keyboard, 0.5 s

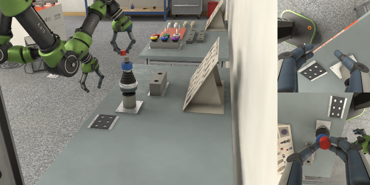R -87 398 1354, -1 100 -1, -100 -1 3, 19, tips 0 -17 145, 12 21 146, -12 18 147. L -260 605 1426, 0 100 0, 84 0 54, 50, tips 0 35 146, 12 -33 147, -12 -33 147. Base. Camera 706, -2 41 91, 100 5 0

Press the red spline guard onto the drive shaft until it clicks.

R> d5 f8 w11 q1 j1 x15 L> x1
